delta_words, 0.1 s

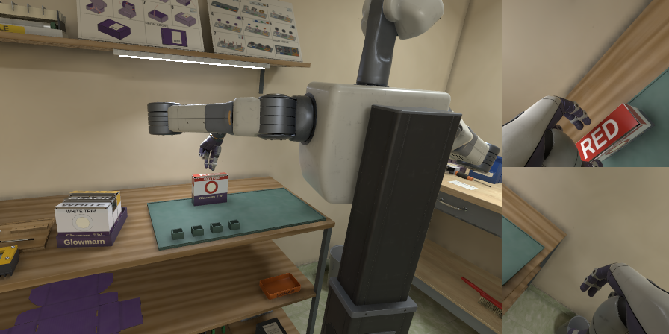R 461 338 1222, -4 100 8, -43 -9 90, 55, tips 15 11 124, 23 82 125, 6 82 126, -10 40 66, -21 39 60. L -144 389 1170, -10 96 -26, 41 -20 -89, 52, tips 15 -13 124, 24 -80 126, 6 -81 126, -10 -40 66, -21 -39 59. Camera 564, 2 31 95, 100 -7 0

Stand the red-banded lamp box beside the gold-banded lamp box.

R right 0 close 1t500500500i500500500m500500500r500500500l501500500 L down 19 tipaway 0 open 1t500501500i500500500m500499500r500500500l500500500
